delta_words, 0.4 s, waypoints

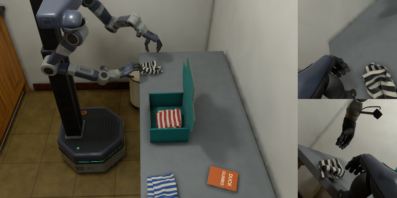R -89 1194 1497, 61 70 38, 59 -71 37, 55, tips 15 12 124, 21 82 126, 4 82 126, -12 82 122, -27 84 109. L 20 1121 1634, 0 100 0, -100 0 -3, 46, tips 14 -16 124, 21 -77 125, 4 -78 125, -13 -78 122, -28 -80 109. Base. Camera 2044, 0 69 72, 100 0 0

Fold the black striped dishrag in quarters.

R right 24 down 38 away 30 tipaway 1 cw 2 tipright 2 close 2t500501500i500499500m500499500r500499500l500499500 L right 0t500500500i500500500m500500500r500500500l500500500 B500500500
